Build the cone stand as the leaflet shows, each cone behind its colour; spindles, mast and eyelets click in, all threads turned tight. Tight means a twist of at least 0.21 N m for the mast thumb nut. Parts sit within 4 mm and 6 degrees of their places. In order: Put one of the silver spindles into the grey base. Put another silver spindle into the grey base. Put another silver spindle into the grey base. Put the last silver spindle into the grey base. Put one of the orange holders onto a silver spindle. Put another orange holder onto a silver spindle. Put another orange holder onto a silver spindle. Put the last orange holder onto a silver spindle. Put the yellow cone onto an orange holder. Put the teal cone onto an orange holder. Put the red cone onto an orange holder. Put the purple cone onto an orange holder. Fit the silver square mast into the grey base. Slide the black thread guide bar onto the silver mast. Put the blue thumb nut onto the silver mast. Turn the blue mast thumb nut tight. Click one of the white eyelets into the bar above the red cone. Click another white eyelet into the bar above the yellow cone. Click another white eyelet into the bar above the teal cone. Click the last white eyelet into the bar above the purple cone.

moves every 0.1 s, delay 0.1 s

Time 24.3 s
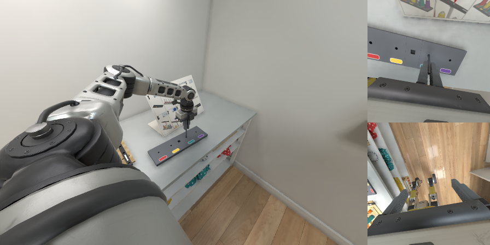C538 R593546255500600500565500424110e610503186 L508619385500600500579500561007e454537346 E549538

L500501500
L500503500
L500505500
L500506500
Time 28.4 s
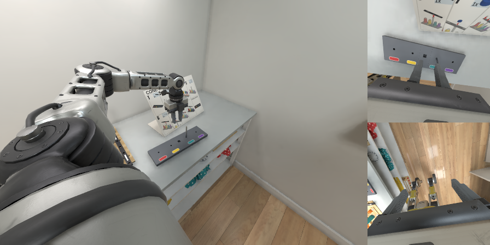C538 R593546255500600500565500424110e610503186 L490604383500600500579500561030e435535338 E549538

L446495494
L444499493
L444501493
L444502494e471510471
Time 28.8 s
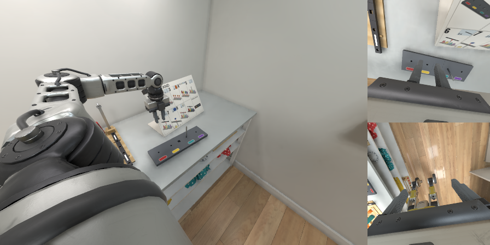C538 R593546255500600500565500424110e610503186 L469602381501600500578499562030e422537330 E549538

L444502494e474512471
L444502494499499500500e477511471
L443502493
L444502494
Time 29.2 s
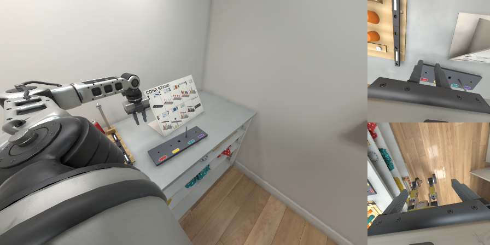C538 R593546255500600500565500424110e610503186 L442603378501600499578500563030e409542314 E549538

L444502494
L444502494
L444502493e490504479
L444502493500499501500e493505484
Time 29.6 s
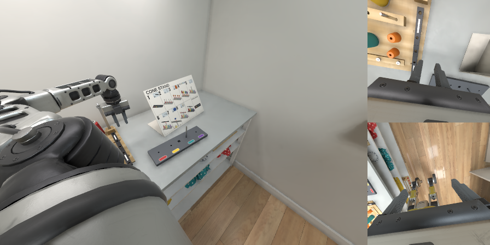C538 R593546255500600500565500424110e610503186 L418604375501600499578500563030e403544304 E549538

L444502494e495504488
L445502494
L446502494
L456501495
